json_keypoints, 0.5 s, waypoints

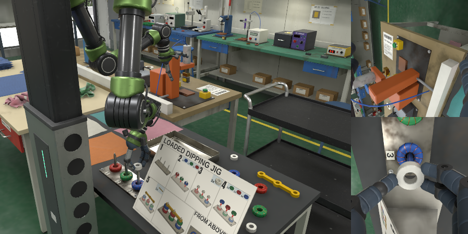R 133 -125 118, 0 0 -100, 99 10 0, 27, tips 0 -23 145, 12 22 146, -12 21 146. L 656 200 357, 74 0 -67, -67 -1 -74, 126, tips 0 75 145, 12 -74 147, -12 -74 147. Base. Camera -507 -1023 814, 63 67 -41, 73 -68 2
{"right": {"points": [133.4, -124.9, 238.2, 109.8, -127.4, 118.2, 156.8, -122.6, 118.2], "thumb": [0.0, -22.8, 144.7], "index": [11.5, 22.3, 146.2], "middle": [-11.5, 20.8, 146.4]}, "left": {"points": [566.7, 200.2, 437.6, 607.2, 199.9, 303.1, 704.8, 200.6, 411.8], "thumb": [0.0, 75.2, 145.4], "index": [11.5, -74.1, 146.5], "middle": [-11.5, -74.1, 146.5]}, "base": [0.0, 0.0, 0.000]}

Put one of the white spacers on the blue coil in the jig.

{"right": {"points": [132.5, -125.6, 223.6, 116.3, -127.4, 103.6, 148.6, -124.1, 103.6], "thumb": [0.0, -12.2, 141.5], "index": [11.5, 14.8, 144.3], "middle": [-11.5, 11.9, 143.6]}, "left": {"points": [566.4, 200.2, 437.5, 607.1, 199.8, 303.1, 704.6, 200.6, 412.0]}, "base": [0.1, 0.0, 0.000]}
